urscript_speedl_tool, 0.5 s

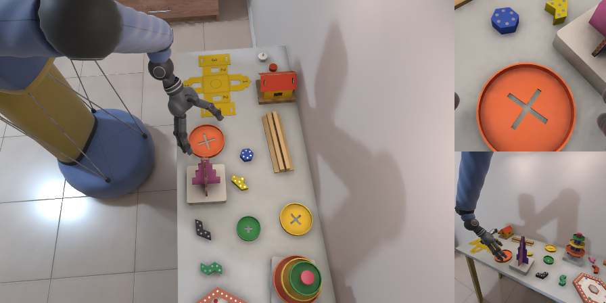R -101 975 526, 42 81 -41, -63 -6 -77, 150, tips 0 -87 177, 15 86 178, -15 86 179. Base. Camera 1038, -2 91 42, 100 2 0

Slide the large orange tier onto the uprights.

speedl(in_tool([-0.021, -0.002, 0.066, 0.00, 0.00, 0.00]), a=5)
rq_move(22)
set_thumb([0.000, -0.001, 0.003])
set_index([0.000, -0.003, 0.000])
set_middle([0.000, -0.003, 0.000])
set_base([0.000, 0.000, 0.000])
